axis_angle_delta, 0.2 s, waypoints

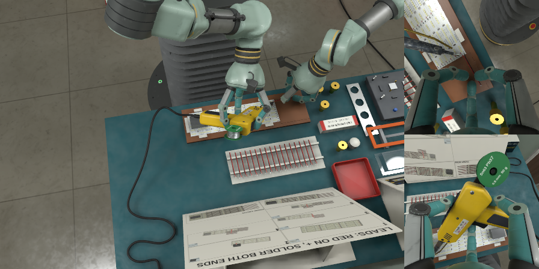R 515 18 160, 67 -19 -72, -51 -82 -26, 63, tips 0 -42 146, 33 19 146, -34 20 146. L 407 205 25, 0 -30 -95, -100 1 0, 13, tips 0 15 133, 13 -7 133, -13 -7 133. Base. Camera 859 -129 951, -38 5 -92, 18 98 -2

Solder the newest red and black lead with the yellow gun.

right position: -0.1 0.0 0.0; rotation: 0.64 0.75 0.15 0.5; gripper: 4.9; thumb: 0.1 2.9 -0.9; index: -2.9 -2.9 -1.7; middle: 1.5 -1.1 -0.5
left position: 0.0 -0.1 0.1; rotation: -1.00 0.07 0.02 2.6; gripper: 1.3; thumb: 0.0 0.0 0.0; index: 0.1 -0.1 0.0; middle: 0.0 -0.1 0.0
base: 0.0 -0.1 0.0
